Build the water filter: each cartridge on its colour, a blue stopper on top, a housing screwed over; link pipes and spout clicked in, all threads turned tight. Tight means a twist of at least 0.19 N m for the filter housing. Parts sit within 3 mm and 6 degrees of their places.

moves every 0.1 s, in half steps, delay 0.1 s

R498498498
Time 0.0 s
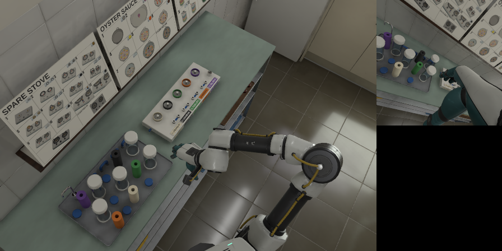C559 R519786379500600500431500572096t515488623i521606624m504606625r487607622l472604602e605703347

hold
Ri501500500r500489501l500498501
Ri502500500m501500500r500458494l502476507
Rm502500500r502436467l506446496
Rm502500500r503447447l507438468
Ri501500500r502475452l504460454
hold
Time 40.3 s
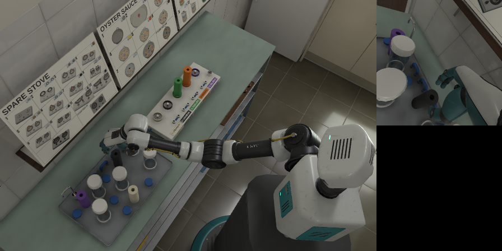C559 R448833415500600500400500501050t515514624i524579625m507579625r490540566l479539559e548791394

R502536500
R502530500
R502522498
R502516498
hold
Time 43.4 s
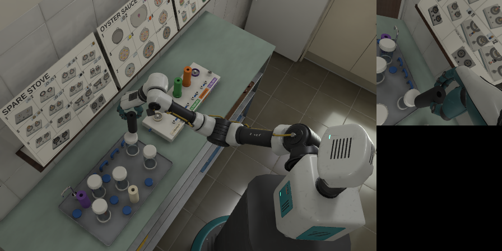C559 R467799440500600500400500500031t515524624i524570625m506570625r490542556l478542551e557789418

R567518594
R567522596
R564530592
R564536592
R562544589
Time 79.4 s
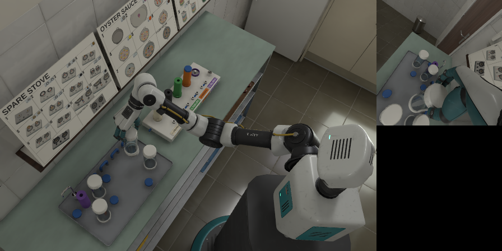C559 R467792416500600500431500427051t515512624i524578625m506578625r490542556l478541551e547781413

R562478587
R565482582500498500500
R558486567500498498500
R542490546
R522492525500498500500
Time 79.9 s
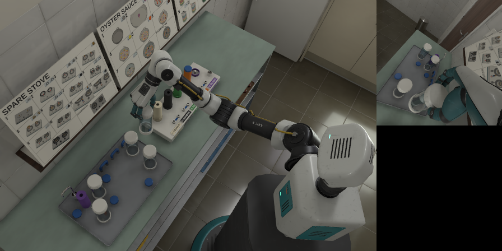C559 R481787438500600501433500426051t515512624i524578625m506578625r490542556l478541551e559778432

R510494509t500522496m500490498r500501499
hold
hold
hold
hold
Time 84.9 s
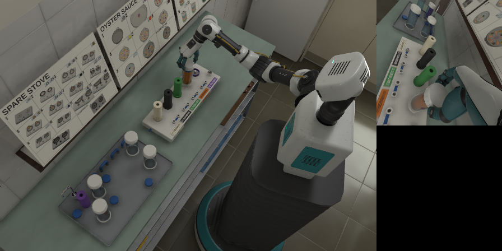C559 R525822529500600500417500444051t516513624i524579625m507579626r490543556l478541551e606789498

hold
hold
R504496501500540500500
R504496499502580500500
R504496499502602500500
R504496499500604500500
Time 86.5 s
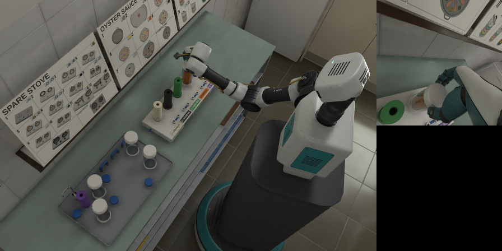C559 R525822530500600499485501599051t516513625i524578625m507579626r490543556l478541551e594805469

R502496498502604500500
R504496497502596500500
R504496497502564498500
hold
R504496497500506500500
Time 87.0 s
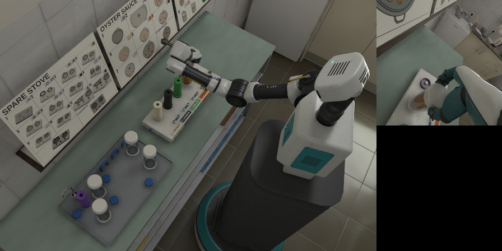C559 R526822530501600500561499580051t515513624i524578625m507579626r490543556l478541551e577792468

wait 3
Rt501511499i499494499m500494499
Rt500499500i500499500m500499500
Rt500498500i500502500m500502500
Rt500496500i500504500m500504500
Rt500495500i499508500m500508500r500499502l500499501
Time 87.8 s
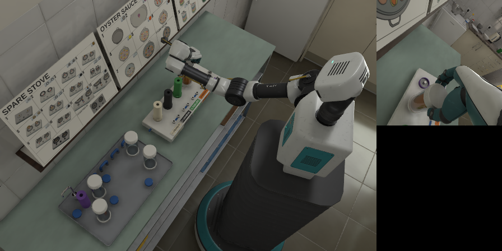C559 R526822530500600500563500578054t516510624i525578625m507579626r490543556l478541551e576791468

Rr501496503l501498505
Rt500499500m499504499r500499505l500499504
Ri500501500r500499503l501498504
R500496498500478502500t500502500r500501505l500499504
R500496498500438502500m500499500r500499505l501499504
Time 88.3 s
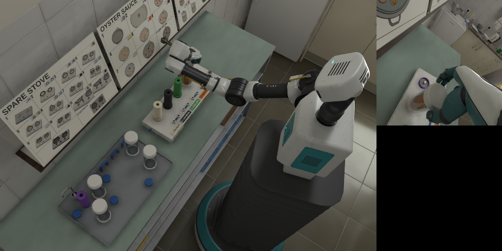C559 R526822530501600500563500578065t516506624i524586626m506586625r490541560l478540555e576791468

R502496498500406500500l500501503
R504496497500394500500r500500502l501500502
R504496497500392500500r500500501l500500501
R502496498500394500500r500500501
R500496498500394502500
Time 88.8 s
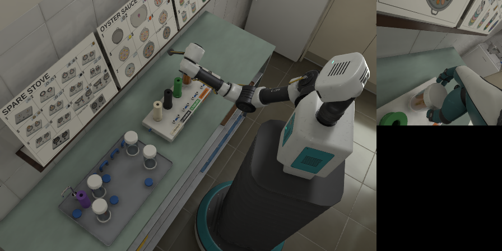C559 R526822530501600500495500600063t516507625i524586626m506586625r490540565l479539559e592804468

R500496498500394502500
R502496498500392502500
R502496498498392500500
R502496498498392500500
R502496498498392500500
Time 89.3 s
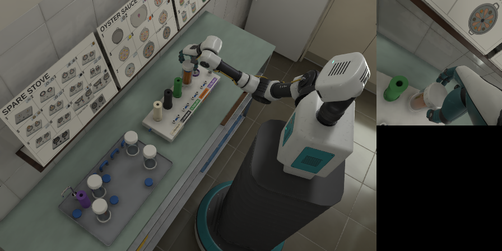C559 R526822530501600501418500557063t516508624i524586626m506586625r490540566l478539559e612805483

R502496498498394502500
R500494498496394501500
R500494500496394501500
R500494500498392500500
R500496498498398502500
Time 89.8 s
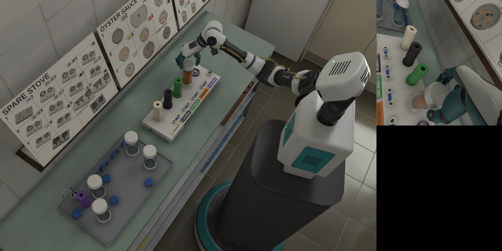C559 R526822530501600501405501470063t516508624i524586626m506586625r490540566l478539559e612793498

R499494496498410500500
R502494498500418500500
R501494496500444500500
hold
hold
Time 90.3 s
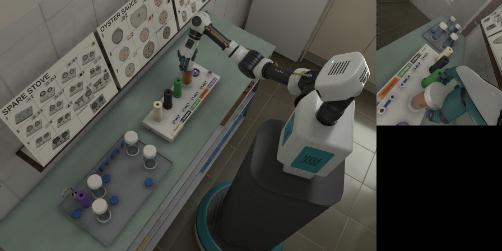C559 R525822530500600500450500414063t516508624i524586626m506586625r490540566l478539559e591779497

hold
hold
R501496496500500500500t499503500i500497500m500496500
R501496496t499512500i500488500m500488500
Rm500488500
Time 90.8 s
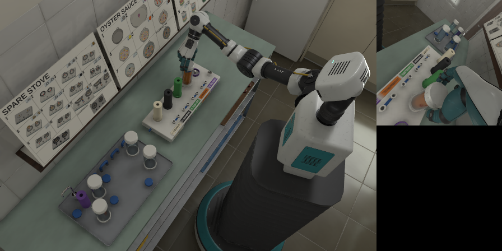C559 R526822530500600500452500412062t515508625i524585626m506585625r490540566l478539559e589778497

Rt500511500i500494500m500501500
Rt501503499i499500499m500499499
Rt501508499i499498499m500497498r500500497l501501498
R504496497500502500500t501511498i499494499m500492498
R502496498502524500500r500500497l501501497
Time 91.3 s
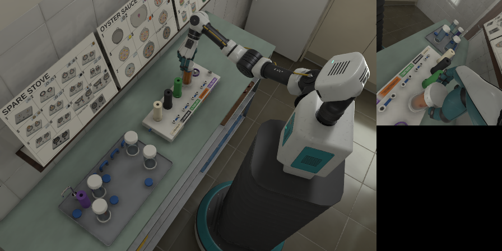C559 R525822530500600500452500412053t515514624i524582625m506582625r490540565l479539559e589778497

R504496497502554500500t501512499i499491500m500491499r500500497l501500498
R504496497500576500500r500500497l500500498
R504496497500592500500r500500497l500500498
R504496497500602500500r500500497l500500498
R504496497500606502500
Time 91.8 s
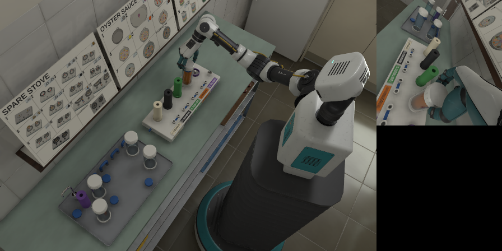C559 R525822530501600500418501443052t515514624i524581626m507580625r490540561l479540555e605789498

R502496498500606502500r500501497l500501498
R502496498502608500500
R502496498502608500500
R502496498502610500500i499493499r499501499l500501498
R502496498502608500500
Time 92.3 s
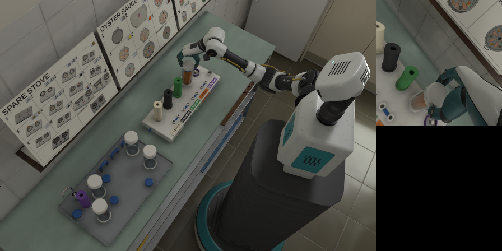C559 R526822530500600500405500530052t515514625i524580626m507580625r490541557l478541553e616801490

R502496498502608500500
R500496498502608498500r500501499
R502496498500608498500
R502496498500608498500
R502496500502608498500
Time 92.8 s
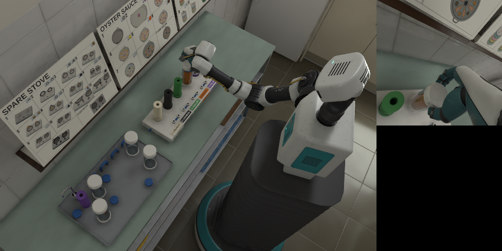C559 R526823529500600499466501594052t515513625i524580625m507579625r490542556l478542551e599807472

R502496500502608498500
R502496498502606498500
R502496498502598500500
R502496498502562500500
R502496500500526500500
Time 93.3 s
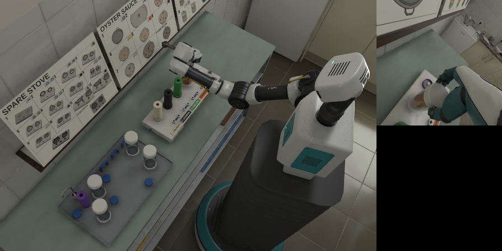C559 R526823529500600500553500585052t514512625i524579625m506579625r490542556l478542551e579794467

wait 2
Ri500496500m500495499r500501500
Rt501507500i500498500m500497500
Rt500499500i500501500m500501500r500499500
Rt500497500i500502500m500502500r500499500
R502496498t500496500i500505500m500504500
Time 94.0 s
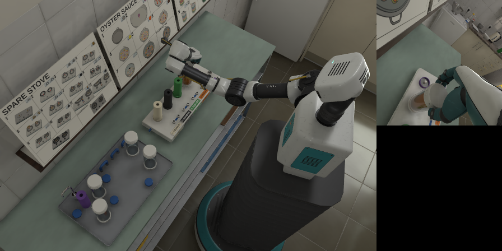C559 R526823529500600500563500578053t514511625i524579626m506579626r490543556l478542551e577791468

Rt501496500i500506500m500506500r500499502l500499502
Rr500499504l500499503
Rt501500500l501497504
Rr500499506l501499505
R502496498500474500500
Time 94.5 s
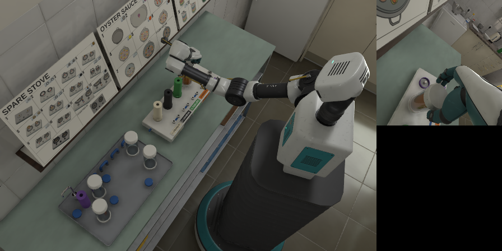C559 R526823530500600500563500578064t515506625i524586625m506586626r490541559l478540554e577792468

R502496498500434500500r500500504l500500503
R504498497500404500500r500500502
R504496497500394502500r500500502l500500502
R502496498500394502500
R502494498500394502500
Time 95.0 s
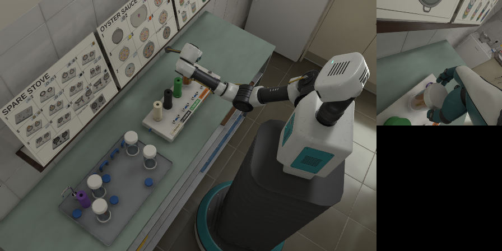C559 R526823530500600499512501599063t515508625i524586625m506586626r490540565l478539558e588802467

R500496498500392500500
R500496498500394500500
R500496498500394502500
R502496498498392502500
R502496498498392502500
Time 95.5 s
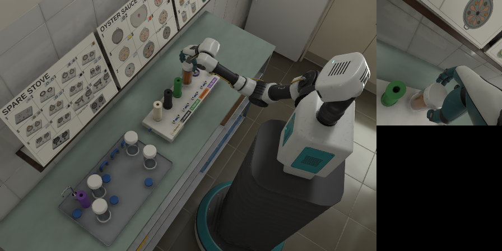C559 R526823530501600501429500570063t515508625i524586625m506586626r490540566l478539559e609807480

R502496498498392500500
R502496498498394500500
R500494498498394500500
R500494498498394500500
R500494500498394500500
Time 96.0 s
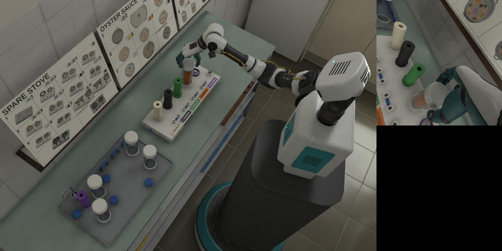C559 R526823529501600501401501485063t515508625i524586625m506586626r490540566l478539559e615796496

R500496500496400501500
R500496498498408500500
R501494496498420500500
R503494493500448500500
R503494495500476500500
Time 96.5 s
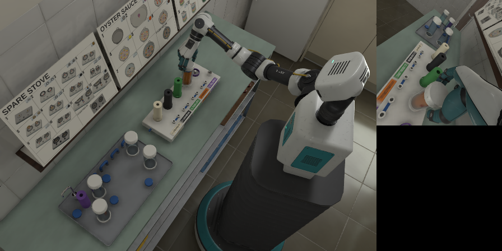C559 R525823530500600500443500418063t515508625i524586625m506586626r490540566l478539559e593782497

hold
R504494497
hold
hold
Rt500510500i500489500m500489500
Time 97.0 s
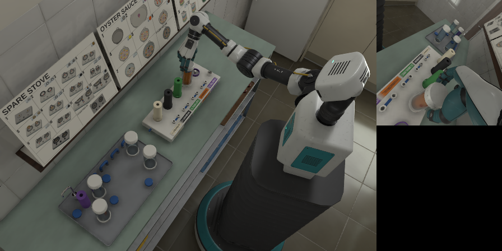C559 R526823530500600500452500412063t515508625i524586625m506586626r490540566l478539559e589778496

Rt500511500i500488500m500488500
Rt500511500i500488500m500488500
Rt500500499i499500499m500499499
Rt501506499i499499499m500498498r500500499l501500499
Rt501512498i499496499m500496498r500500497l501500497
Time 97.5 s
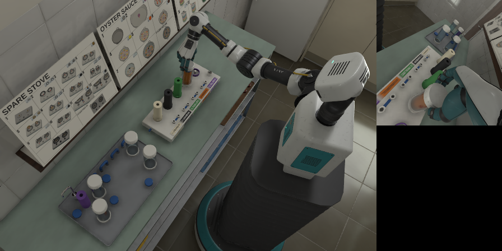C559 R525823529500600500452500412052t515512625i524579626m506579626r490540566l478539559e589779496

R504496499500514500500t501513499i499494500m500494499
R504496499502542500500t501513499i499491500m500491499r500500497
R504496497502568502500t501512499r500500497l500500498
R504496497500586502500l500500498
R504496497500598500500i499491499r500500497l500501498
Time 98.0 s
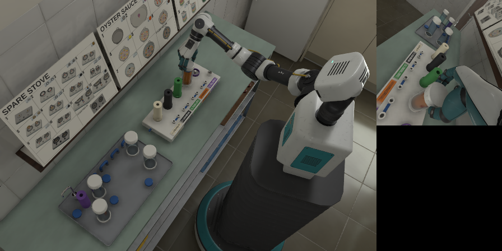C559 R525823530500600500432501427051t515514624i524581626m507580626r490540562l479540556e598785498

R502496498500606500500
R502496498500608500500r500501497l500501498
R502496498500608502500
R502498498502608500500
R502496498502608500500i499492499r499501498l500501498
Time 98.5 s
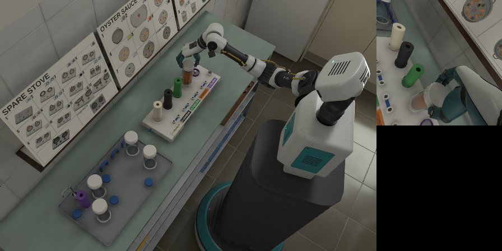C559 R525823530500600499400500505051t516514624i524580626m507580626r490541558l479541553e617798495

R502496498502608500500
R502496498502608500500
R502496498502608498500t499513498r500502499
R502496498500606498500
R502496498500608498500
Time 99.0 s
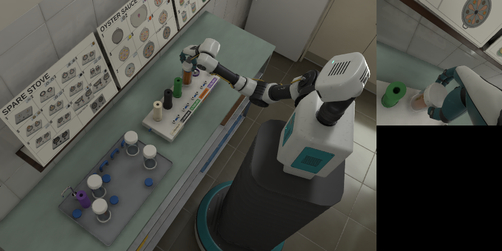C559 R526823530500600500444500583051t516513624i525580625m507579626r490542556l478542551e605807476

R502496500502608498500
R502496498502606498500
R502496498502606498500
R502496498500606500500t502514499i499494500m499494499
R504496497502578500500
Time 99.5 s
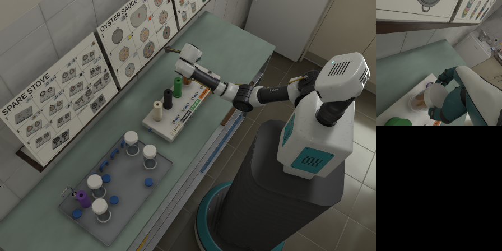C559 R525823529500600500532500595051t514513624i524579625m507579626r490543556l478542551e584799467

R504494497502538500500
hold
hold
hold
R502496498
Rt501510499i499496499m500496499
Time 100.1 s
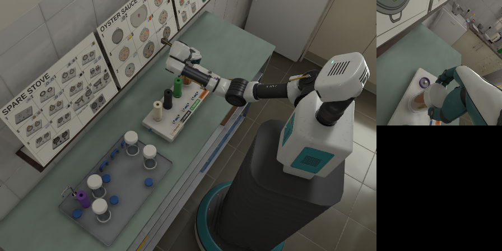C559 R526823529500600500562500578052t515512624i524579626m506579626r490543556l478542551e577792467

Rt500502500i500499500m500499500
Rt500498500i500502500m500502500
Rt500496500i500504500m500504500
Rt500494500i500507500m500508500r500500501l500500501
Rm500506500r500498504l501498503
Rt500499500i500503500r500499503l501497504
Rr500498507l500499503
R502496498500488500500r500499505l500499502
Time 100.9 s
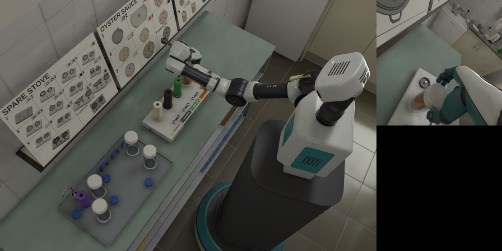C559 R526823530500600500562500578066t515506624i524586626m506586626r490541559l479540554e577792468

R502496498498452500500r500500504l500500502
R502498498500416500500r500500502
R504498497500396500500r500500502l500500502
R504496497500392500500
R502494498500392502500r500500502l500500502
